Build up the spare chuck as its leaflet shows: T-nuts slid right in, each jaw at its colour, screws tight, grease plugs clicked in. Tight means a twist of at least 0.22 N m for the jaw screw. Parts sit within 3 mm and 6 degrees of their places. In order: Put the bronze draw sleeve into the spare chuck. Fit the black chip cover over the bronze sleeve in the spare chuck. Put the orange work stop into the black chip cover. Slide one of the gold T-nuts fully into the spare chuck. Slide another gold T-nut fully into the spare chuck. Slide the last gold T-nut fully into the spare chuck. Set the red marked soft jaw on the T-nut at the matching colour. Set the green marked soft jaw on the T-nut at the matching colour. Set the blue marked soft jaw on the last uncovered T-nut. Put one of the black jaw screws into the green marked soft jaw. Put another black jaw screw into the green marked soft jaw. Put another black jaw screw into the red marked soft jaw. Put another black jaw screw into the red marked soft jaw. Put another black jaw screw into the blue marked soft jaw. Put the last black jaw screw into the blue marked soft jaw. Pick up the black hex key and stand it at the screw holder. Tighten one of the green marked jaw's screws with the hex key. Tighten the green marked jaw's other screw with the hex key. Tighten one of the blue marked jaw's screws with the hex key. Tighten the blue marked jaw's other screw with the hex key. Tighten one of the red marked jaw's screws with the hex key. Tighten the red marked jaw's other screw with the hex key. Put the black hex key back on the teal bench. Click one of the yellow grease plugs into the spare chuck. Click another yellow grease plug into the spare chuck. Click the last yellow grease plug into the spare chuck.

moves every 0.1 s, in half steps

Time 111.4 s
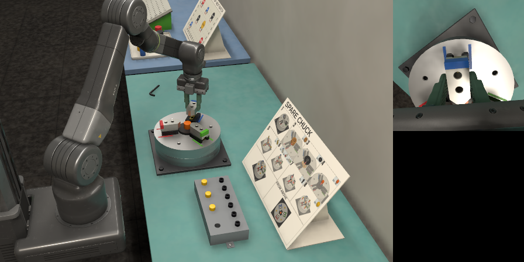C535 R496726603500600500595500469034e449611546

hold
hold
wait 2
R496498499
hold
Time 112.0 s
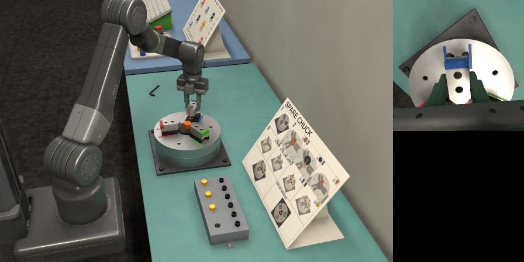C535 R496726603500600500595500469034e449611546

hold
hold
R497510497499500496500
R497522495497500491500
R497524497
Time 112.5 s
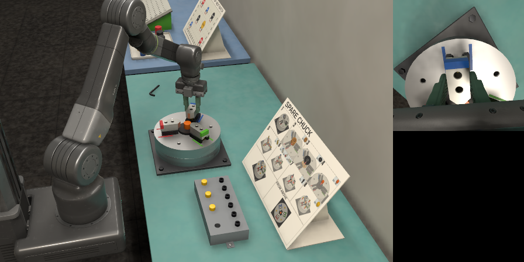C535 R496730603504600498595496469034e449612548

R497514497499500496500
R501506496
R501500496
R503498497
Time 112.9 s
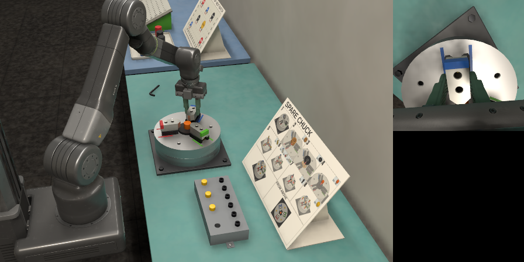C535 R496732603505600498595495469034e449613549

R504498495
R501498496501500503500
R499500497503500505500
R498502499503500505500
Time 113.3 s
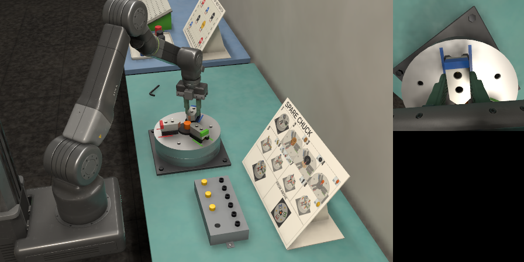C535 R496732603502600500595498469034e450613549

R496502499501500504500
hold
hold
R499500497500500500510
hold
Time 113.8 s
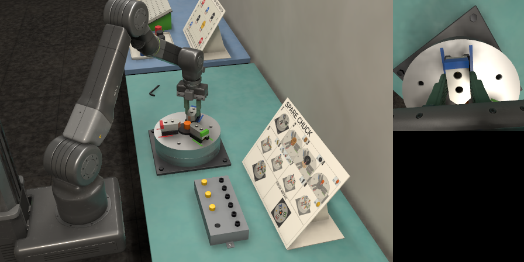C535 R496732603501600500595499469034e450613549

hold
hold
hold
hold
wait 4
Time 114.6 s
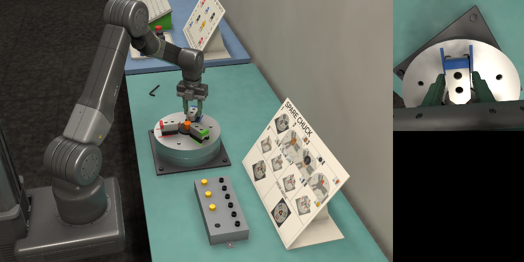C535 R496733603501600500595499469044e450613549

R499494497
R499480497
R499460496
R504436482
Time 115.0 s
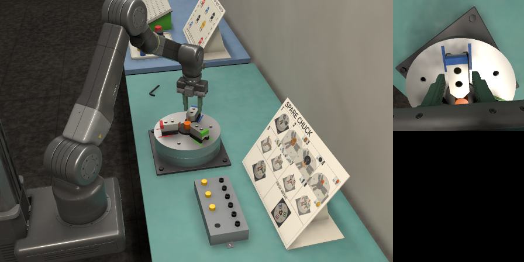C535 R496727602501600500595499469044e449611547

R510422463500502500484
R522444427
R532480397500504500500
R539506382500506500500
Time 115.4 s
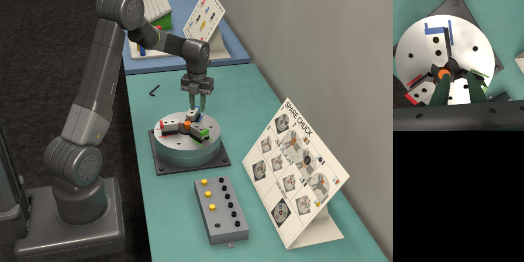C535 R502718585501600500594499466028e449603535

R540516378500506500500
R538520378500506500500
R538518378
R538520378500504500500
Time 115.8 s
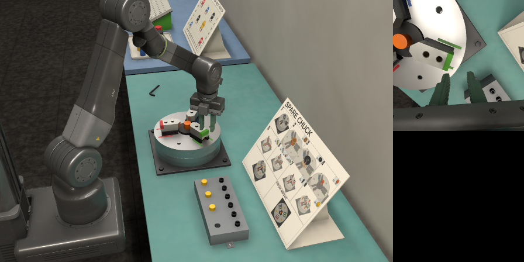C535 R511722559500600501593500463028e454599524

R540520378498506499500
R540520378498506499500
R537526382500504500500
R530548402500504500500
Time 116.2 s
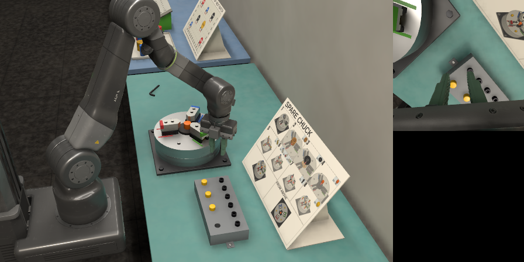C535 R519728534500600501591500460028e462598514

R521566431
R512562464
R503544484
R499522496
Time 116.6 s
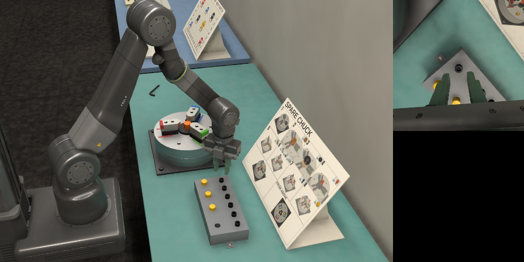C535 R521740527500600500591500459028e471603515

hold
hold
hold
R498510499
R498522499
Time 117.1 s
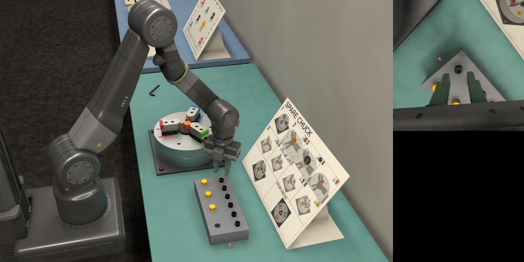C535 R521742527500600500591500459028e472604515

R498532499
R498534499
R499532497
R499522497
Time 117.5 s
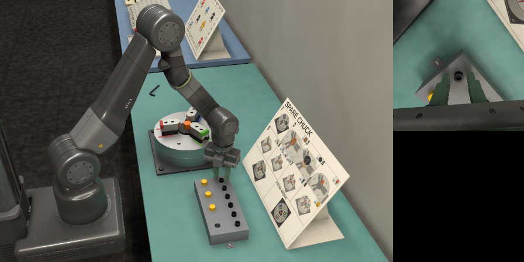C535 R521749527500600500591500459028e477609518

R498510499
R498502499
hold
R499498497500502500472
hold
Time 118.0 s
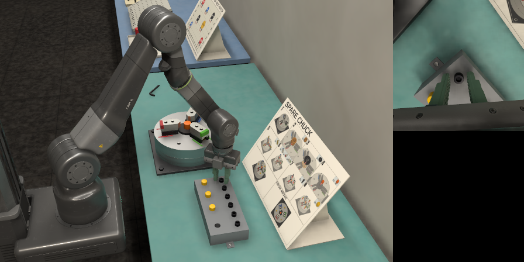C535 R521750527500600500591500458028e478610519

R500498500
hold
hold
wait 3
R498484499
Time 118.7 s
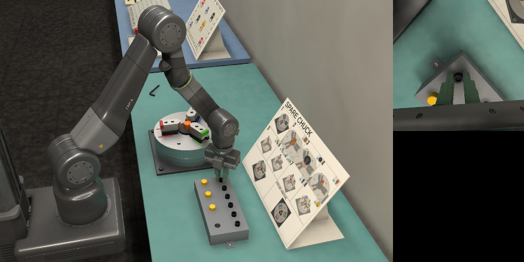C535 R521750527500600500591500458015e478610519

R498462499
R497432503
R492412510
R480414542
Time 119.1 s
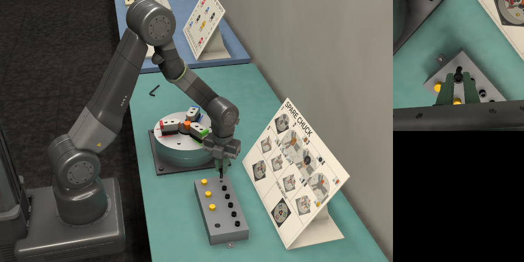C535 R521737528500600500591500458015e469602514

R465428573
R457436593
R457438599
R457440599
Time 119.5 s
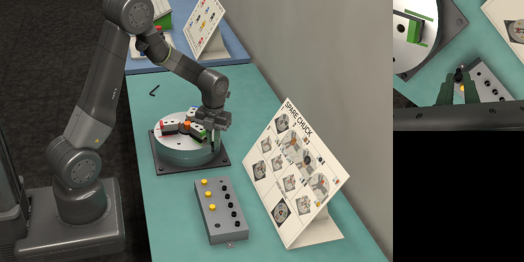C535 R513722546501600500591499458015e456596517

R455442599
R455444597
R456450595
R464484579
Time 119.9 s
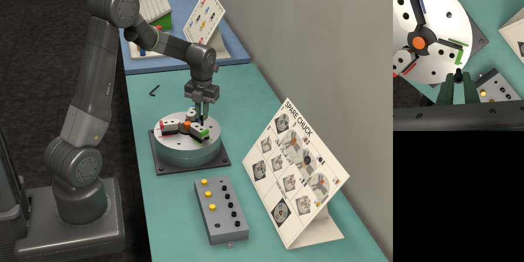C535 R504711568501600500591499458015e447595521

R472520558
R485536533
R494534511
R498520499
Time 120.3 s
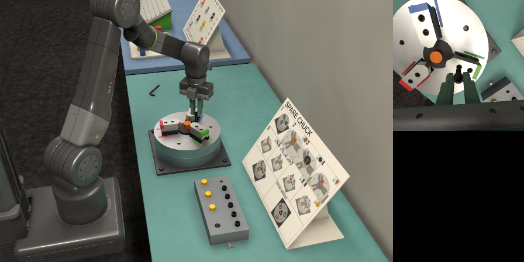C535 R500716577500600500591500458015e448598528

hold
hold
hold
R499508496
R500516494
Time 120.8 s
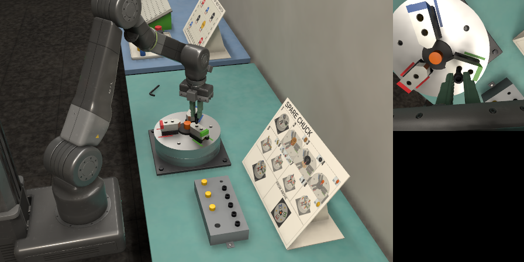C535 R500718577500600500591500458015e448599529

R500518494
R499518496
R499524497
R499528497
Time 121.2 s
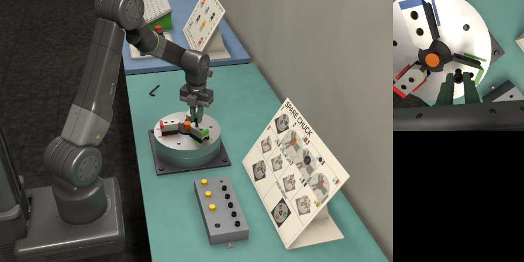C535 R500723576500600500591500458015e450600531

R499522497
R499512497
R499506497
R499502497500508500500
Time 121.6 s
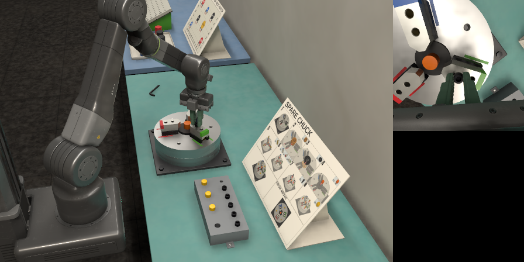C535 R500726576500600500591500458015e451602533

R499502497500546500500
R498502499500588500500
R498502499500608500500
R498502499500612500500
